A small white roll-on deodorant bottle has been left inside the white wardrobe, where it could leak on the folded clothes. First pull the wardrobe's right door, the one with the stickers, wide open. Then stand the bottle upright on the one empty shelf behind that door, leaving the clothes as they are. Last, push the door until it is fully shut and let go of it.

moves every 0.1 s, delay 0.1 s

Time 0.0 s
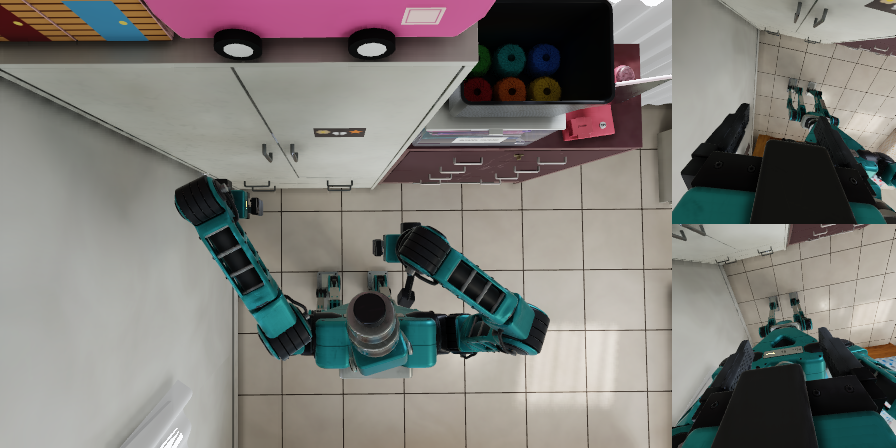C588 R534713245500600500600500501094e587694208 L448713265500600500600500501094e476694207

hold
R498502501498503501500 L497497502502499501500
R495505503495507503500e503504512 L493491506506497503500e504502505
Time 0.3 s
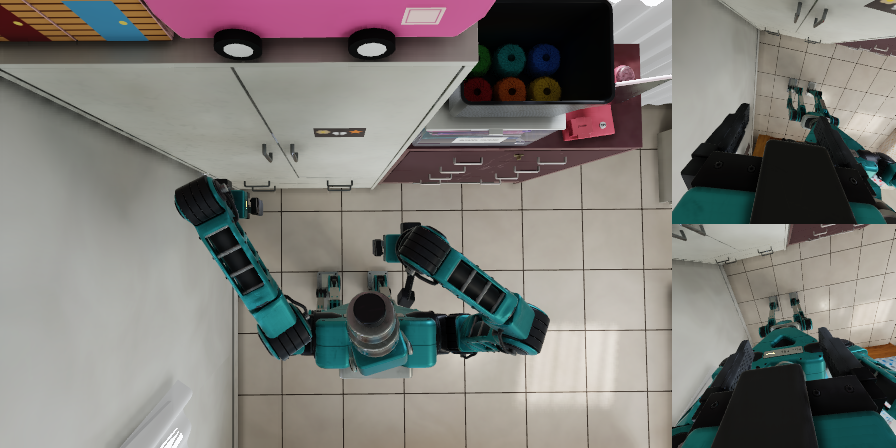C588 R534713245500600500600500500094e587694208 L448713265500600501600500501094e476694207

R491510506491513506500e505507520 L485483514511494507500e508504510
R488514509488520508500e508509524 L476473522517491513500e509505513
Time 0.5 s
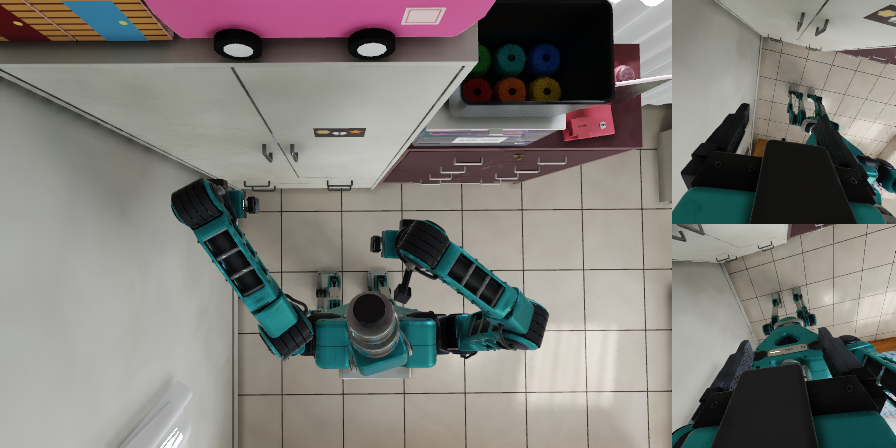C588 R532715246496600495600503493094e587695210 L446710266497600507600503504094e477694207

R484517510486524509500 L467463526522490518500e507506515
R482520511485526510500 L460455528525491522500e505507516
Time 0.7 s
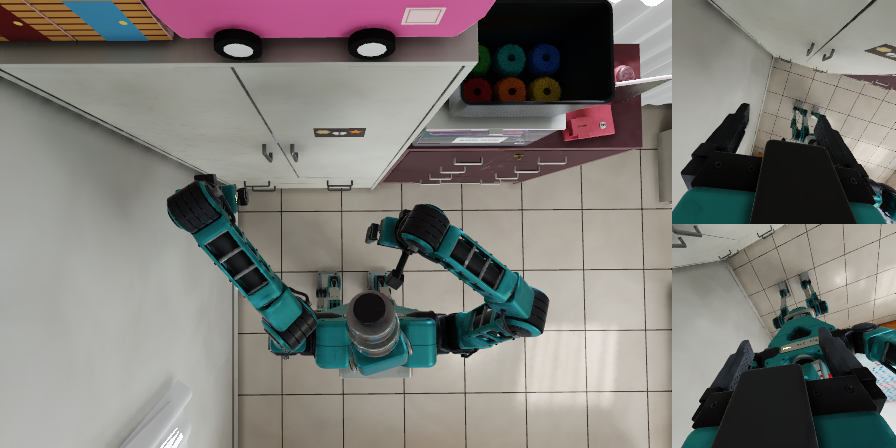C588 R529718248489598487597508476094e588697216 L440704272484597520598513513094e479695210

R480521512486528510500e515511518 L456450528525493527500e502505513
R481522513487529510500 L455447527523495530500
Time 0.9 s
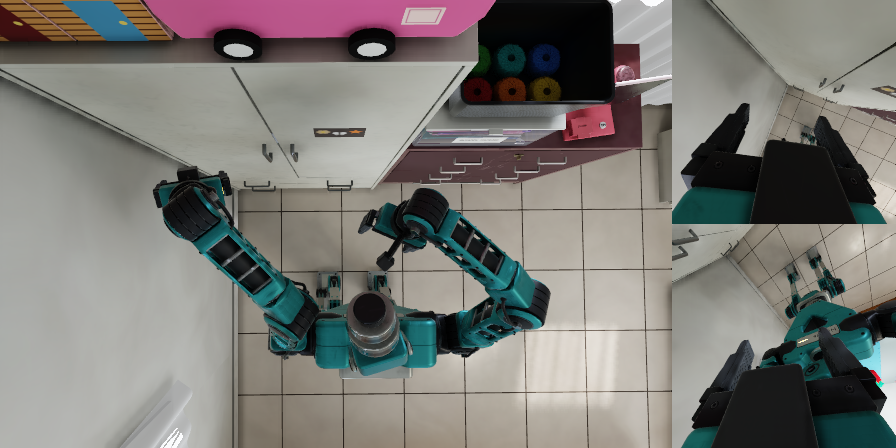C588 R525723251478595479589511456094e590698219 L430693278466587536593527523094e479697214

R482523513488529510500 L455446524520497533500
R481524514489530510500e520509508 L456446520516498536500
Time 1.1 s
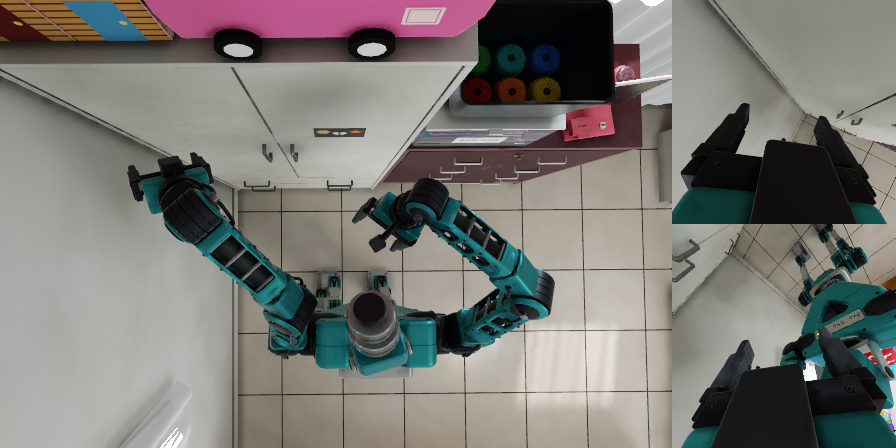C588 R521728254466591476576512436094e594701223 L421682284446570547584544531094e479698216

R481524514490530510500 L459447516511498537500
R483525515490530510500 L464449514506498538500
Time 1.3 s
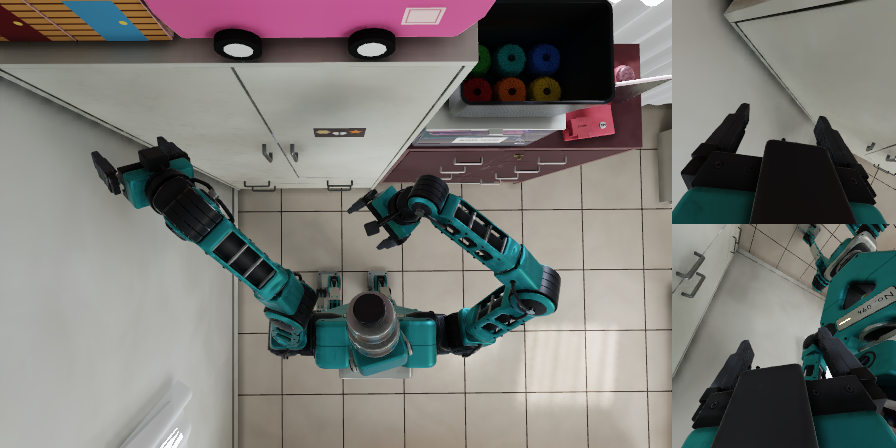C588 R516733257454586478559511420094e598703225 L411670287429547552569561538094e479698218

R485526515490530511500e520507501 L468453510502498539500
R485526514491529511500e520509502 L473456506498497539500
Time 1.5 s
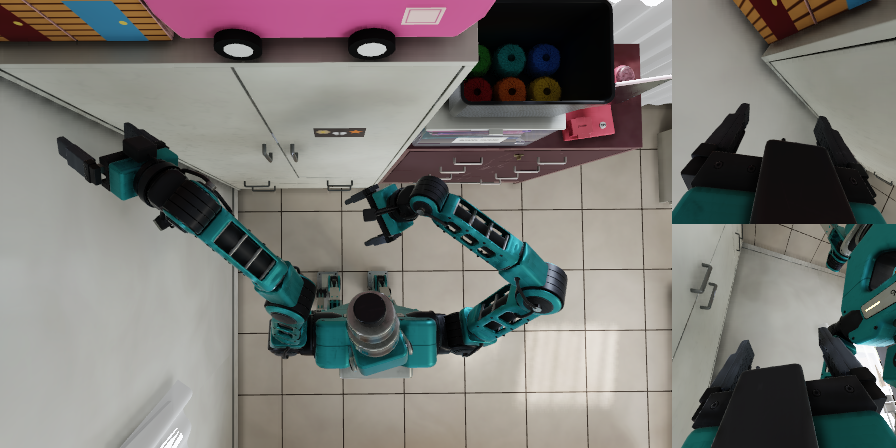C588 R513739260443580483538507408094e602704225 L404659290418524552549577541094e479700221

R486525514491529512500e515506499 L479461504494496538500
R487525513489529512500e509500494 L482466503492495537500
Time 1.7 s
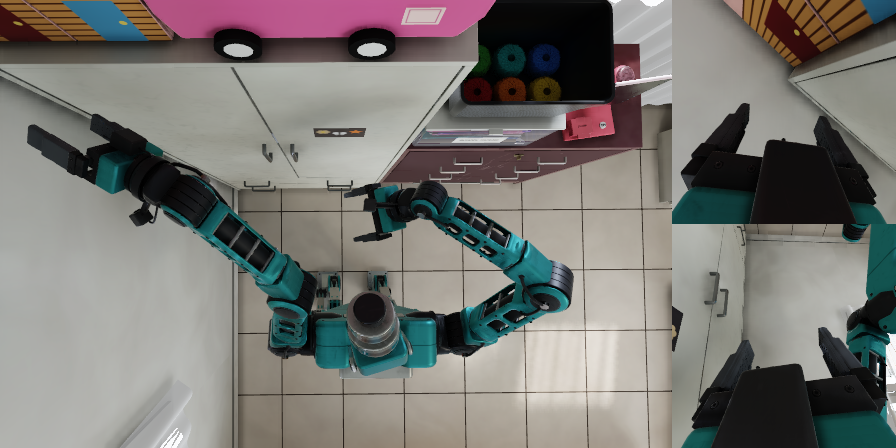C588 R510745263433574491517503401094e606706226 L399650291413501550523589539094e479701223

R488524512488528512500e504497493 L486472502490494536500
R488523512487527513500e501499497 L490477501487492536500
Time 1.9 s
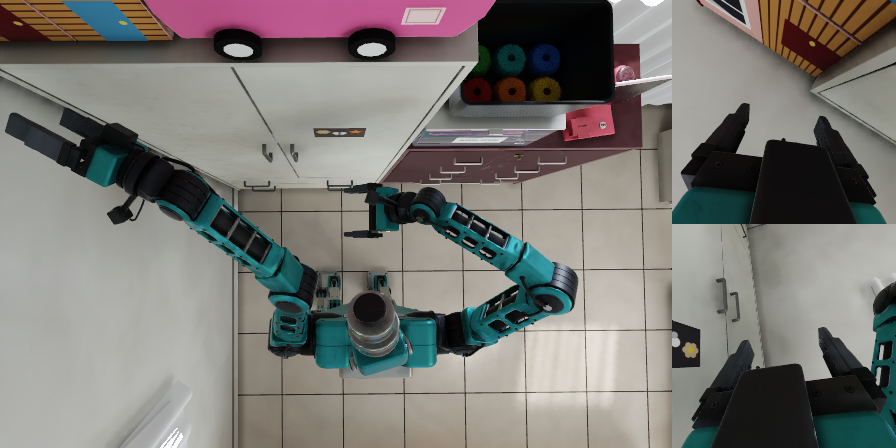C588 R507750266426567500495494400094e608706225 L395642292414480547497594534094e480703226

R489522512486527513500 L495483501486491535500
R489522512485526513500 L498488501485490534500
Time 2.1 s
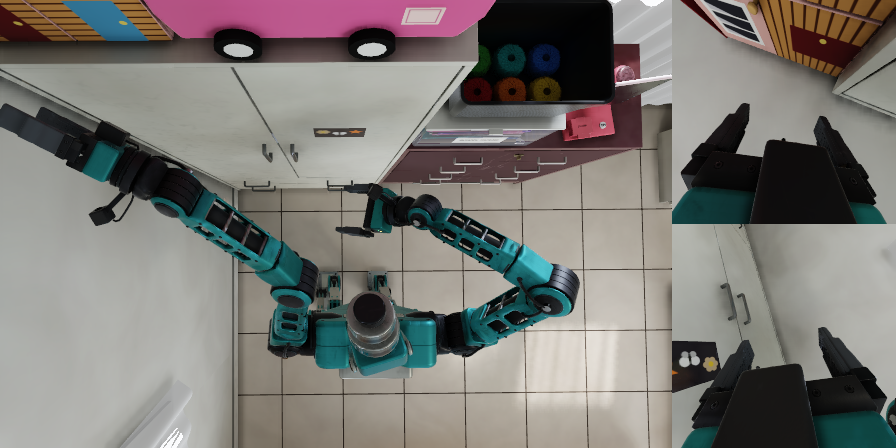C588 R504755268420560509476482405094e608706224 L394638292419462544470593522094e480704228

R489521510484525513500 L500493500484489533500
R489521510483524514500 L501499500484488532500e501523528
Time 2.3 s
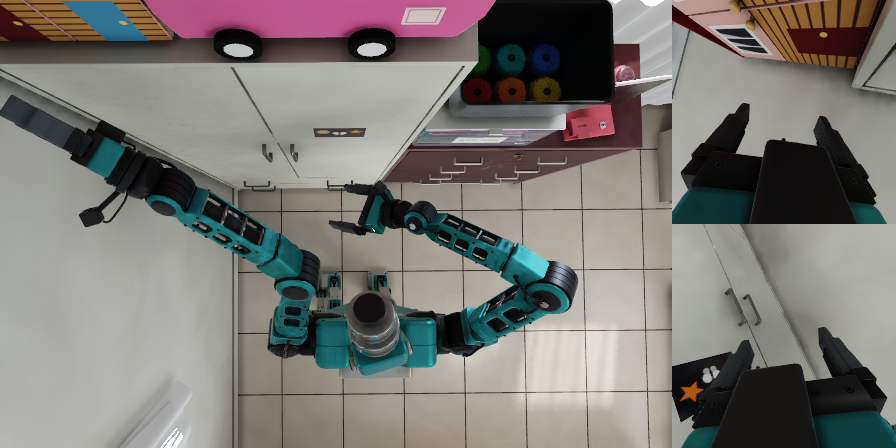C588 R502760270418554518460468414094e608706225 L394635292427448544446583508094e481707231

R489520510482523514500 L504504500483487532500
R490520510481523514500 L507509501483486531500
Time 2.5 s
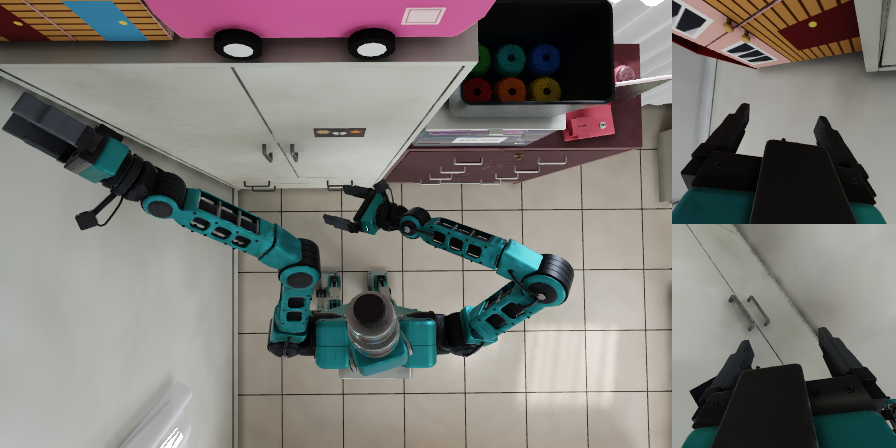C588 R499765272416548526450452428094e607708229 L394635292437437545427568493094e482711237

R489520508481523515500 L509513498484486531500
R489519507481522515500 L511517496484485531500
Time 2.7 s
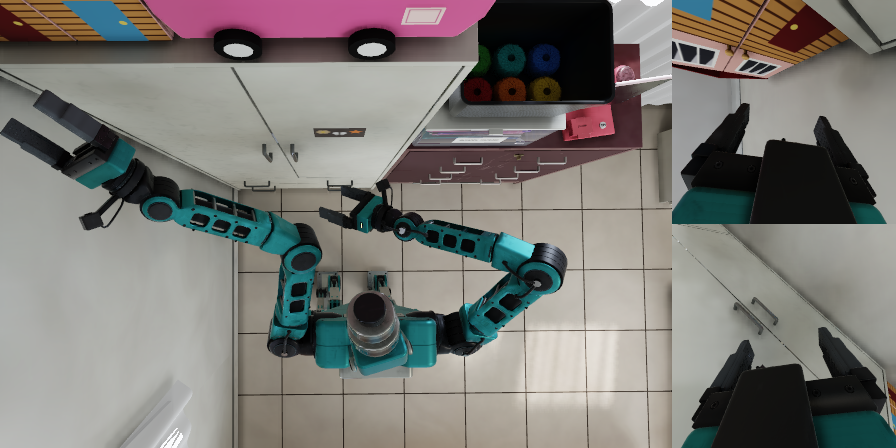C588 R497769274417543534445437446094e606712234 L396638292447430548415547476094e481719244

R489518508481521515500 L512523496484484530500
R488518508481521516500 L513529495484483530500
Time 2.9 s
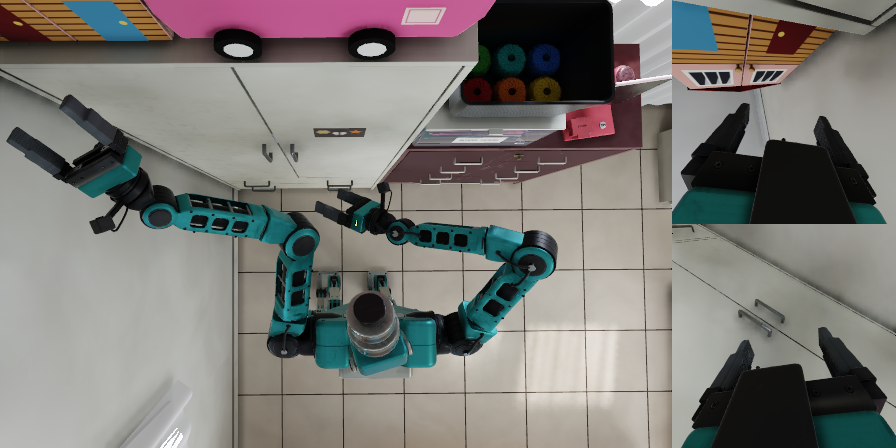C588 R495774276418540542445424465094e605718241 L398642291459425552411523461094e479727251

R488518507481521516500 L514534492485482530500
R488518506481520517500 L514539490486482530500
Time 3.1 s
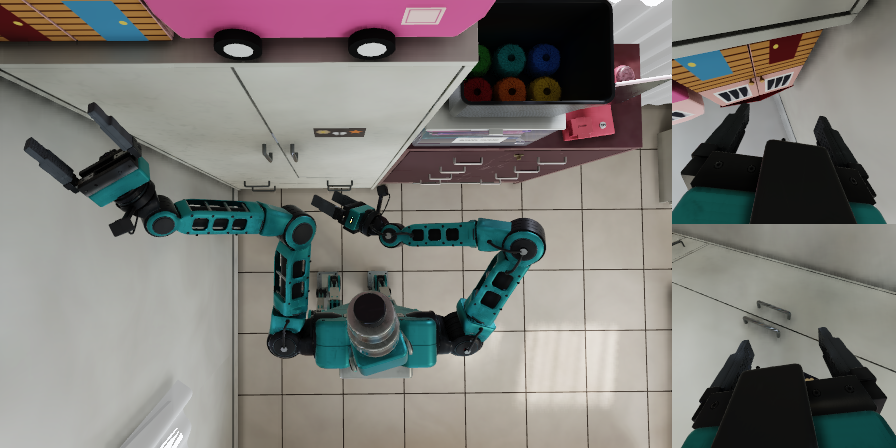C588 R492778278421537549452414486094e603726248 L402649290469424556414497448094e476736256

R488517506481520518500 L515544488487480529500
R488516506481521518500e479536520 L515549486488478529500
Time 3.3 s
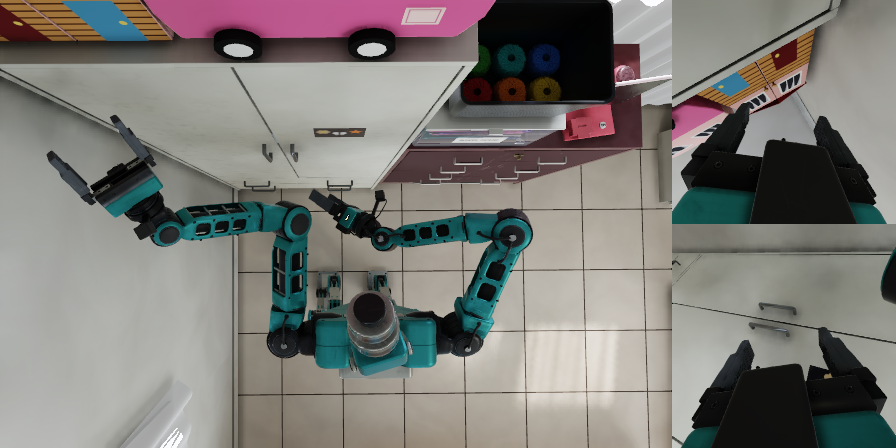C588 R489782279424534555463407506094e600735254 L405658288477424561426473439094e473746260

R489515506482521518500 L516553483491476528500
R489515505483520518500 L515557481494474527500
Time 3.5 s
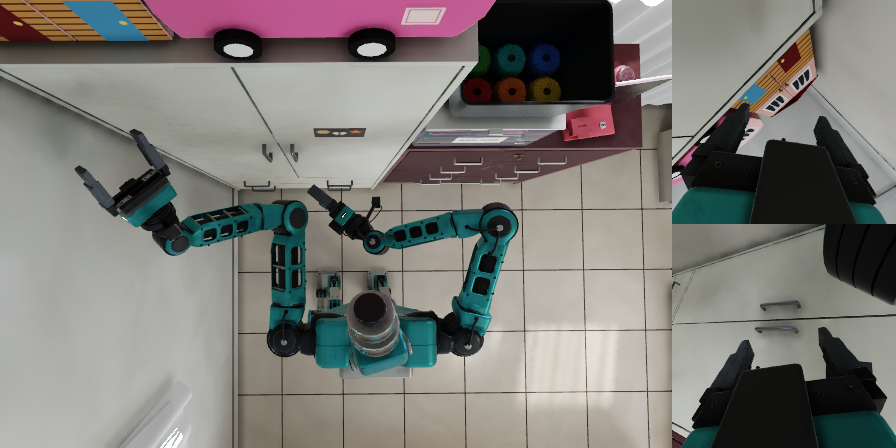C588 R487785280429533562478406525094e596743259 L409669285483426564446453431094e470759263

R489515505483520519500 L516560483496474526500e497573493
R489515505483520519500 L517561484497474526500
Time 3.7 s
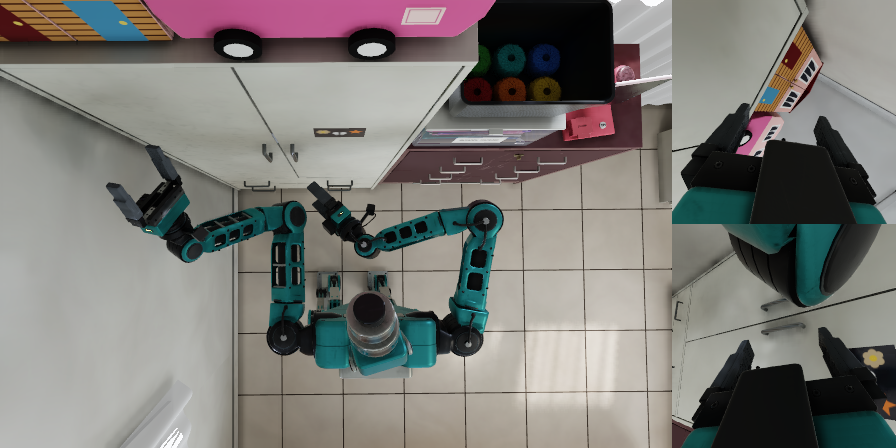C588 R484789281434532568496408540094e591751262 L413682281485425565471441425094e468774263

R490514503484519519500 L517560486497476526500e491581472
R490513502486518518500 L517556491497479526500e486577462
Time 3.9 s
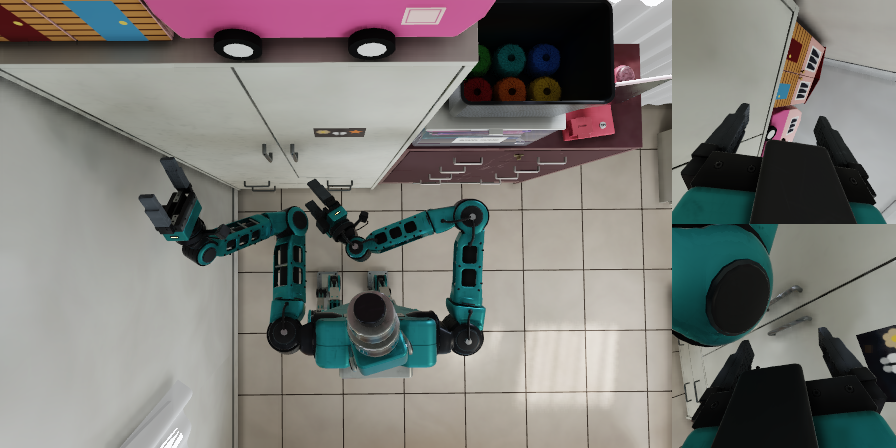C588 R482792282440533573516415551094e585760264 L417696278488424564498435424094e468790260

R490513502487517518500 L518555495496482526500e488568455
R490514502487518520500 L521558499493484529500e489562448
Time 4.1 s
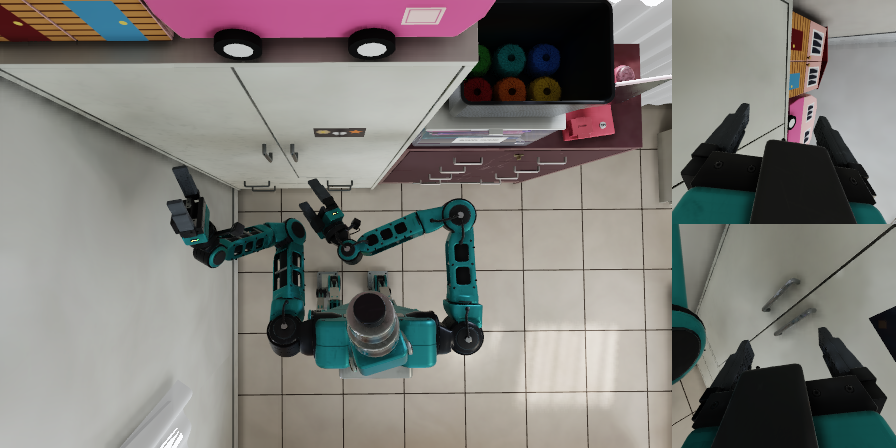C588 R479795283446533578534424556094e579767264 L422708277493425566522435428094e465808252

R490515502487519523500 L523563503491485532500e488556440
R490515502488518524500 L524565505490487534500e488547436
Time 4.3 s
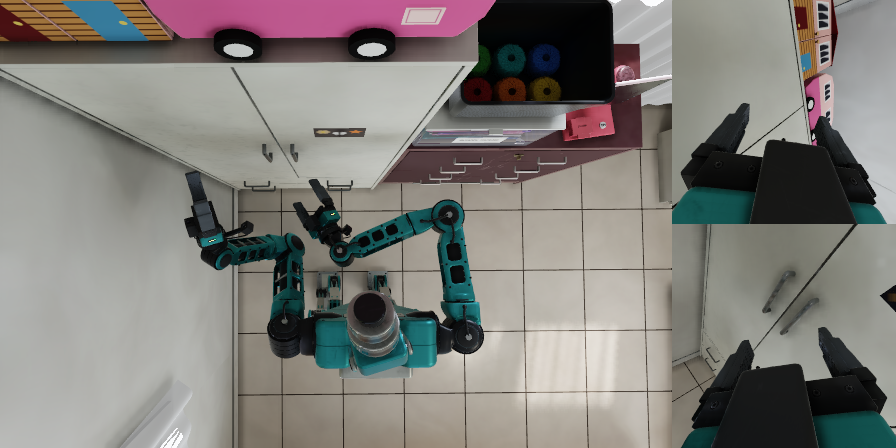C588 R477798283452533582554438557094e574774264 L428722277502429570545438436094e464821240

R490515502489518524500 L525566507490491535500e483538432
R492515501491518525500 L526566508491497536500e480526437
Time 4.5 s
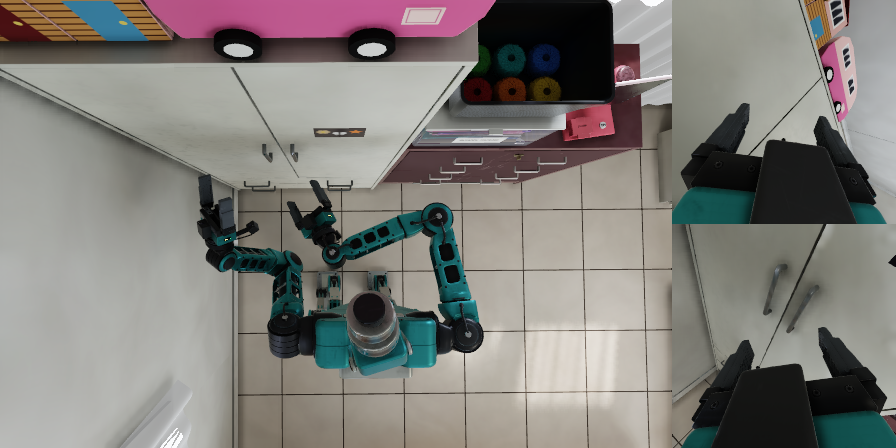C588 R475801284458532585572454553094e569782262 L433736279513437577566448446094e461832226

R493516501493518525500 L524564507492503535500e482515451
R495514501495516524500 L521557505493507531500
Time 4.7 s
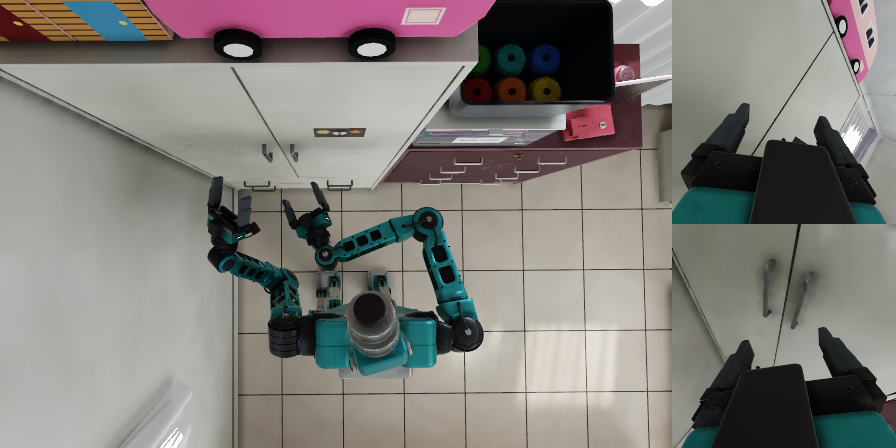C588 R473805284464531588585473544094e564789259 L439751280528448581578463449094e458838212

R496511500497513520500 L517546503494508525500
R498507500498508513500 L510532502495507517500
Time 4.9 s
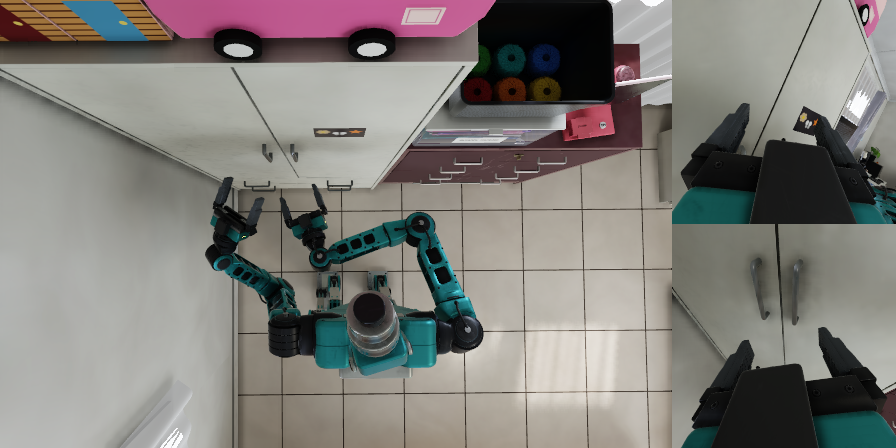C588 R472808284469528591593490534094e560796255 L444762281543460581581478446094e454840204

R499504499499505508500 L505519501497504510500
L502508501
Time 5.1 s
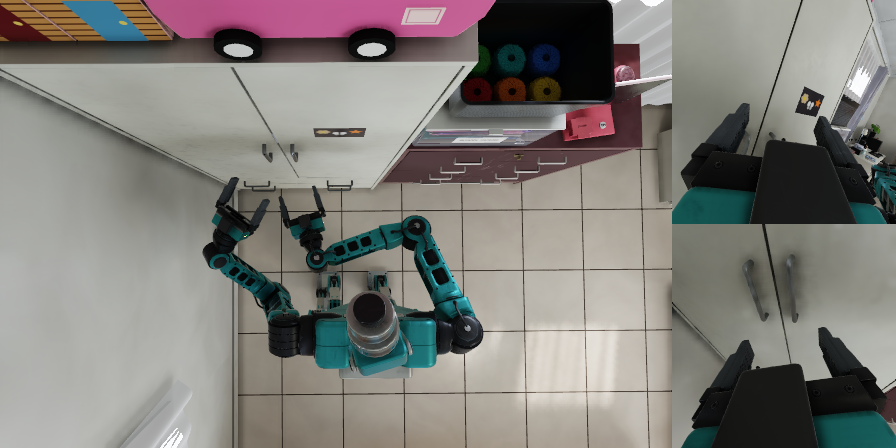C588 R472809284472527592596498529094e558799253 L445768282551468580581485443094e451840200

L500502500499501501500
hold
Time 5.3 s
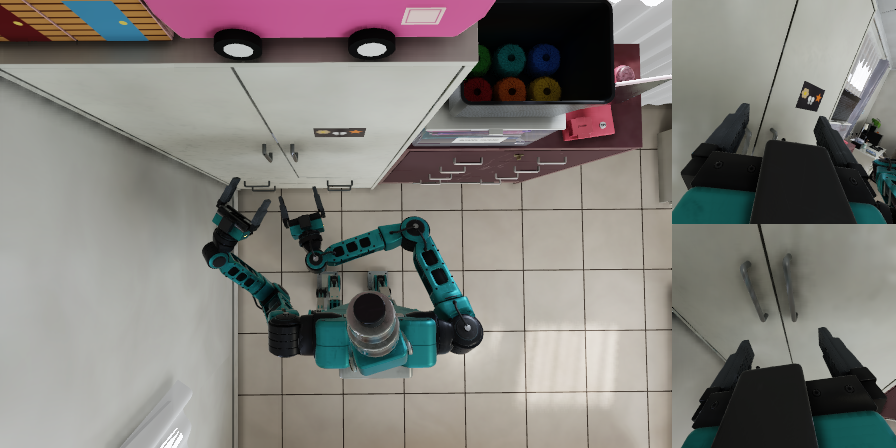C588 R472809284473526593596500528094e558800252 L446770282552470580581487442094e450840199

hold
R500499504498499499460e502495503
